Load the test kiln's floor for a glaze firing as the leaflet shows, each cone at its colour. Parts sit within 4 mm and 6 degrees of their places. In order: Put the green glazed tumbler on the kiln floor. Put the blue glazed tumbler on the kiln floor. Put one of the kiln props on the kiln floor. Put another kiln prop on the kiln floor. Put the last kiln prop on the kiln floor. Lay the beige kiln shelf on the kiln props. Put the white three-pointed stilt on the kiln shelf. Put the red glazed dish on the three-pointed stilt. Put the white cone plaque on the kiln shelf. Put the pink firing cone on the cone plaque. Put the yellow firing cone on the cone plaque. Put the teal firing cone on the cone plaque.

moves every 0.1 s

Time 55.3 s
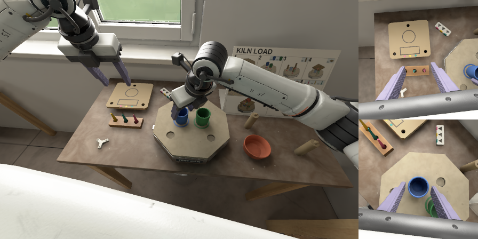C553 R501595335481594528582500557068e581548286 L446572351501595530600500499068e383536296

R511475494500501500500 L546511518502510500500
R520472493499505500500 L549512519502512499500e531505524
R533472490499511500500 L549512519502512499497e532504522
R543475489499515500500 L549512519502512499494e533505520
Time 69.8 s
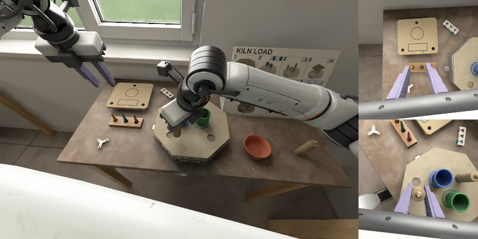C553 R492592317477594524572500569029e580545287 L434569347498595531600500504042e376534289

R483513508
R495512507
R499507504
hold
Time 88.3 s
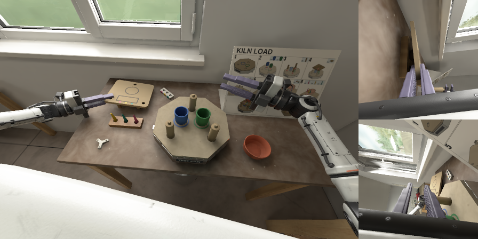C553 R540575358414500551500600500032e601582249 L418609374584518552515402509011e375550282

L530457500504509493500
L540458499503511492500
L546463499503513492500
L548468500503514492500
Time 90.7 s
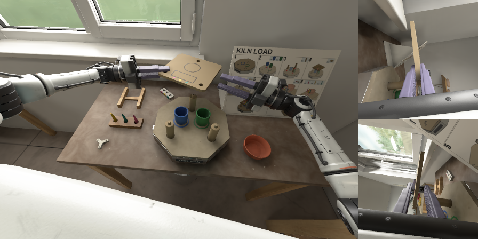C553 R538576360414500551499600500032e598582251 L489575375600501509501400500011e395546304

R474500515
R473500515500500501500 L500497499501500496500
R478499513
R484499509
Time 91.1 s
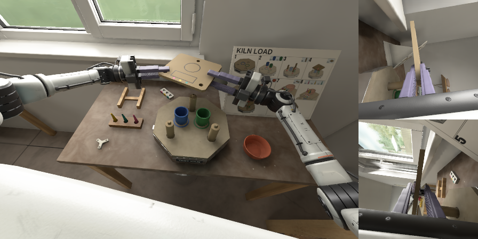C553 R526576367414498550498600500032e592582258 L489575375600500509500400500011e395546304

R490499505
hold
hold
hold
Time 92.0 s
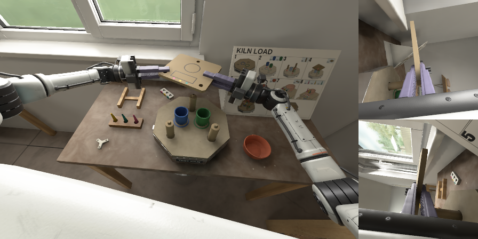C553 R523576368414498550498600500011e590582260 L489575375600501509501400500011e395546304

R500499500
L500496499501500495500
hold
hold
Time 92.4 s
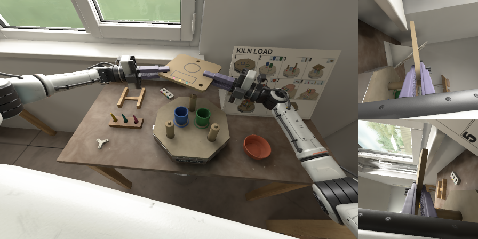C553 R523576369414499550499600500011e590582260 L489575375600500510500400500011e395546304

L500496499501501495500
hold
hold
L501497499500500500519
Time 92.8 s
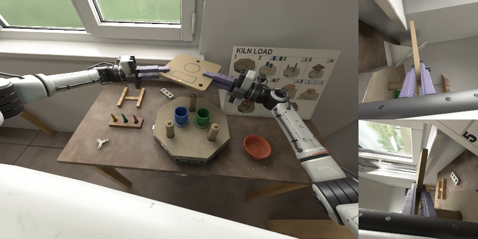C553 R523576369414499551499600500011e590582260 L489575375600500509500400500011e395546304

hold
L500498499
hold
hold
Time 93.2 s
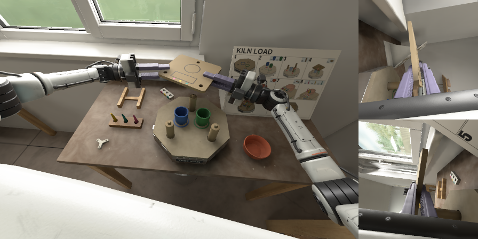C553 R523577369414499551498600499011e590582260 L489575375600502509502400500023e395545304

hold
L495501498
L487501498
L478501497
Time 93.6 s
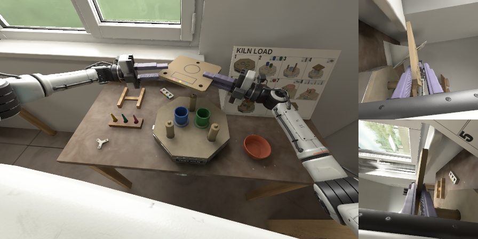C553 R523577369414501550500600498011e591581260 L486575375600500509500400500030e394546303

L472501497
R500496496 L469500496
R501495489501499502500 L469500495500500502500
R502495481501496502500 L472500494500500507500
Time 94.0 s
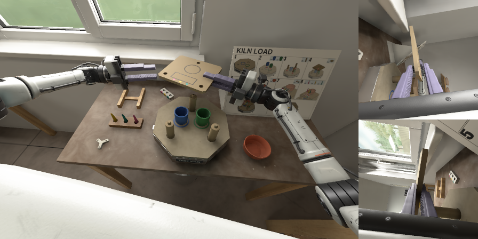C553 R523577367414501550500600498011e592582258 L473575373600501510501400500030e389545299

R502495473502492502500 L479500492501499512500
R502496467502488502500 L484500492502498515500
R502497462501486502500 L487501491502498517500
R503499460501485502500 L487501491501498518503
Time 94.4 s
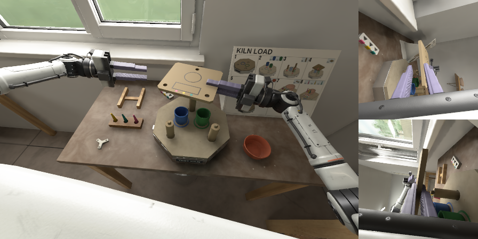C553 R524576353406501534501600498011e597581255 L465575370597522513523403498030e380536293

R503502459501485502500 L487500491501498518500
R503506463501486502500 L487500492502498518504
R502510468501487502500 L487500491502498518500
R501512478501491502500 L486500490501498518500
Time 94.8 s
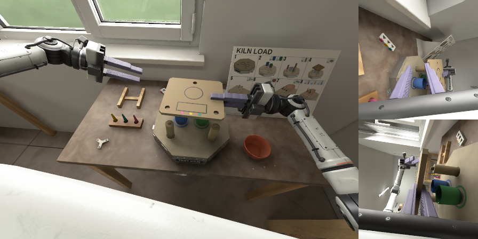C553 R526580336401502513501600499011e599581253 L459575366586548517549413497034e374528286

R500512488501496502500 L486499490501498519500
R500508494500498502500 L487499490501498519504e496485492
R500503498 L487499490501498518500e496485491
L486499490502498518500e497489493
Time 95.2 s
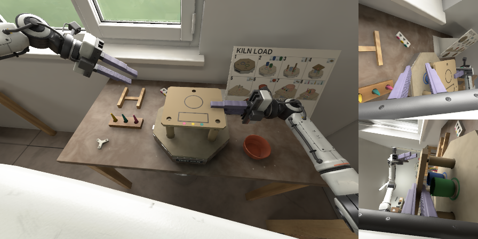C553 R526584333400502508502600499011e599581253 L454575362571567520569428497038e372522281

L486498490502498518500
L486498490501498518500
L486498490501498518500
L486497489501498519500
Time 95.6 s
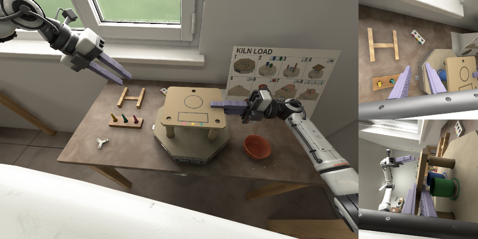C553 R526584333400502508502600499011e599581253 L447574357547585525588452498038e371518280

L486496489501498519500
L486495490502497518500
L486496489502497518500
L486496488501498517500
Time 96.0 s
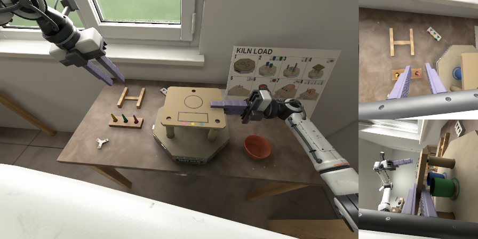C553 R526584333400502508502600499011e598581253 L441573353523593529597475501038e373514281

L487495488501499516500
L488494488501499513500
L489494488500499509500
L492495491500499505500
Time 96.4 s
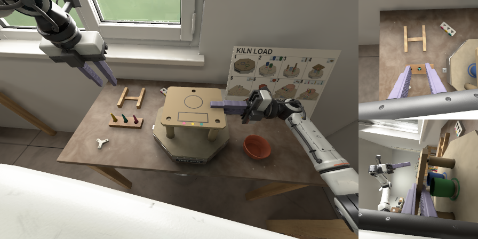C553 R526584333400502508502600499011e598581253 L435570348501595531600498503038e374511282

L496498496
hold
L500500499
hold
R500500499
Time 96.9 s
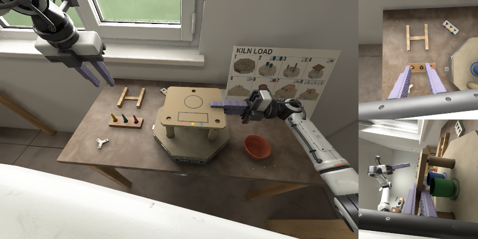C553 R526584333400502508502600499011e599581253 L434569347499595531600500504038e374511282

R500504498
R500507498
R500506499
R500504500
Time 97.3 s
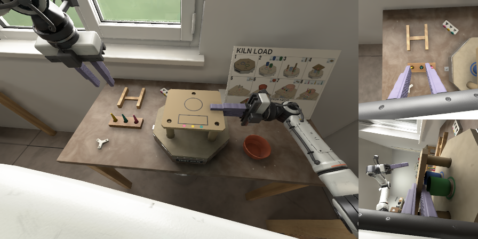C553 R526587333400502508502600499011e598582252 L434569347499595531600500504038e374511282

R500503500
R499502499
hold
R500500500500499501500
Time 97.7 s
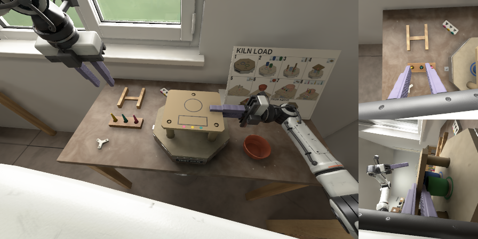C553 R526589333400500508500600500011e597583252 L434569347499595531600500504038e374511282

hold
hold
hold
R500499499500500500510
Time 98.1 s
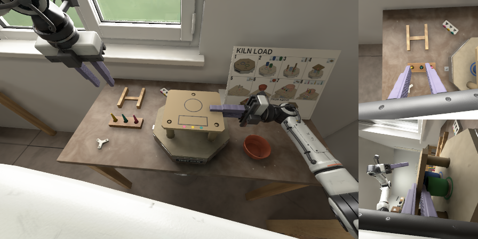C553 R526589333400500507500600500011e597583253 L434569347499595531600500504038e374511282

R500499499500500500507
hold
hold
hold
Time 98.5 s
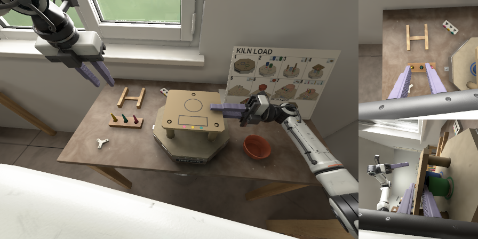C553 R526588333400500508500600500021e597583253 L434569347499595531600500504038e374511282

hold
R503501500 L499503497
R507501499 L496508492499500500500
R512500499 L491516485498500500500
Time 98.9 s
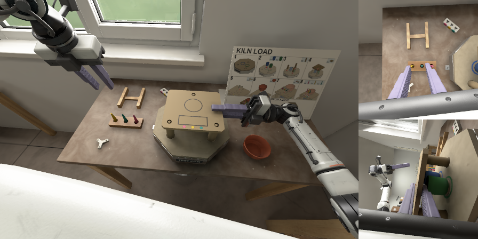C553 R528588332400500507500600500018e597582253 L433572344499595530600500504038e373512281

R515500499 L487524478497501500500
R516500499 L484530472496502500497
R516500499 L483535468495502500500
R519500499 L483537467494502500500
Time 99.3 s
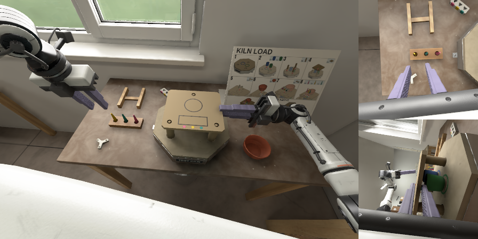C553 R536588332400500507500600500018e600581252 L426586332500597524600500501038e367522272

R523500498 L482538468493502500500
R524499497500501497500 L482539469493502500500
R523497497499502492500 L483540469494502500497
R520497496499503487500 L485539472495502500500
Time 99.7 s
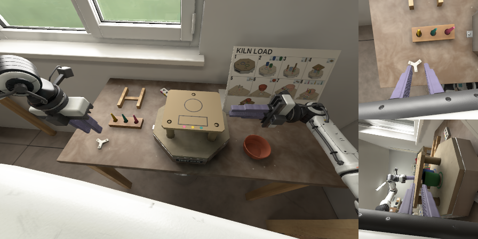C553 R545588331401506509506600499018e605578250 L419601319501599516600500498032e362533259

R517498495500504484500 L487538477495502500500
R515498495500504483504 L491533485e499499492
R515497496499505483500 L495525493499500501500
R515496496499505483508 L498515498
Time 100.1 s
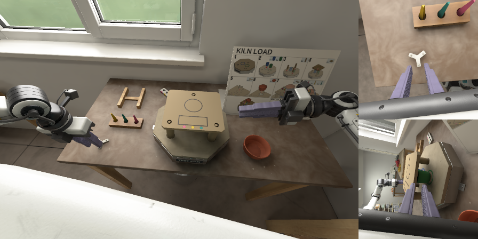C553 R552587329406531516531595497018e615571243 L415616312500599511600500496032e361534254

R515496495500504483500 L500505500500500500500
R515496495499504483512
R515495495499505483500
R515495495500505483504
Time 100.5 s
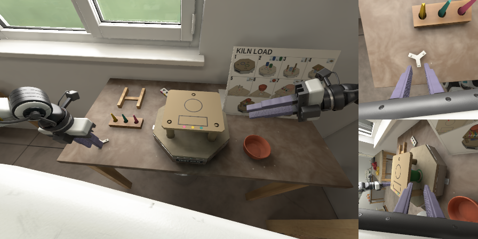C553 R560585326421557522557582492034e622562239 L415618312500599511600500496032e361534254

R515495495500504483500 L500500500
R515494495499504483504
R515494494499504483500
R516494494499504483500
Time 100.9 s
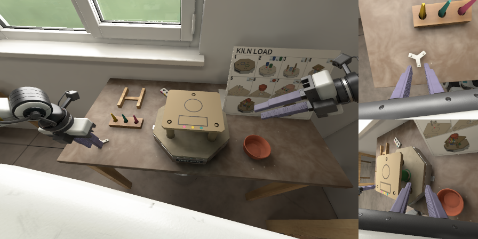C553 R566582324441576526576564487038e626553237 L415618312500599511600500496032e361534254

R516493494499504483500
R516493494499505483500
R516493494499505483500
R516492494500504483503
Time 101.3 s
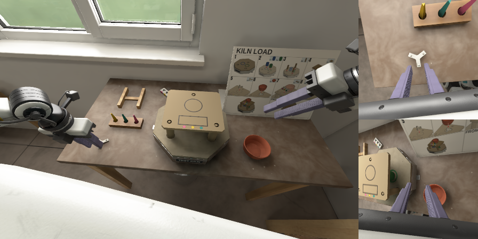C553 R574579321465589529589541480038e627547238 L414618312500599511600500496032e361534254

R515492494500504482500
R516491493499504482500
R516491493499505483500
R516490493499505484500
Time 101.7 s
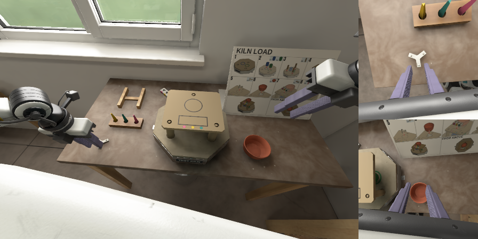C553 R581575318492595530595516474041e627543242 L415618312500599511600500496032e361534254

R516489493499504485500
R515489493499503488500e500487505
R513490493499502492500e504484497
R510492494500501496500e504487494
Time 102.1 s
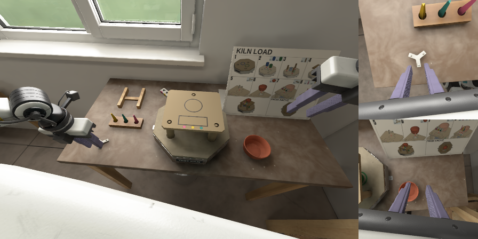C553 R587570315509595529595501469041e627537245 L415618312500599511600500496032e361534254

R504496497
hold
hold
R500500500
L500501500
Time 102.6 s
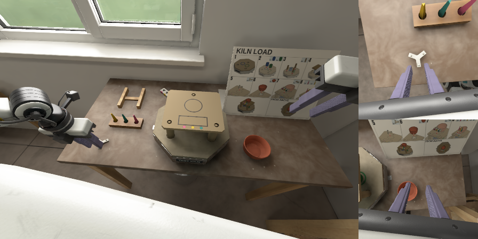C553 R588570315509595529595500469041e627536244 L415618312500599511600500496032e361534254

L501504501
L501509503500499500500
L501513503
L501515502500499500500
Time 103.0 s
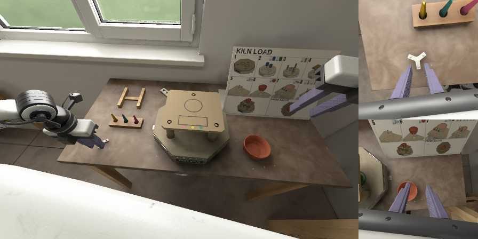C553 R588570315509595529595500470041e627536244 L415621313500599511600500497032e362533257

L500513501
L500509501
L500505501
hold
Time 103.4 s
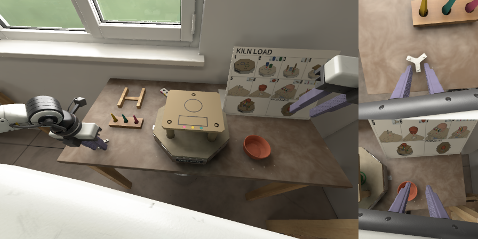C553 R588570315509595529595500470041e627536244 L415626314500599511600500498032e362532259

hold
L500500500500500500468
hold
hold
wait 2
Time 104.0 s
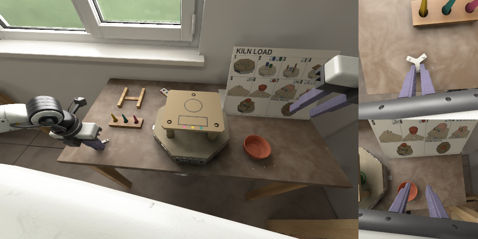C553 R588570315509595529595500470041e627536244 L415626314500599511600500498011e362532259

hold
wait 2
L500493500
L501484500
L505474501
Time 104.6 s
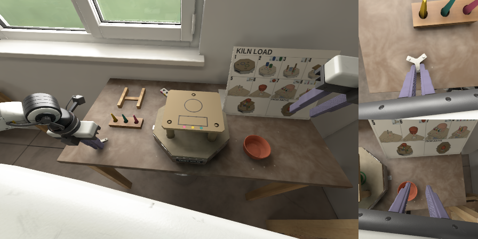C553 R588570315509595529595500470041e627536244 L415624313500599511600500498011e362532258

L511466502
L520462504
L530461506499501500500
L537463509
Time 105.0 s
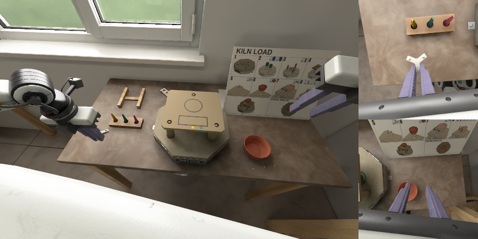C553 R588570315509595529595500469041e627536244 L422608315500599511600500497011e364530264

L541467510500501500500
L544472510
L546475510500501499500
L547478510
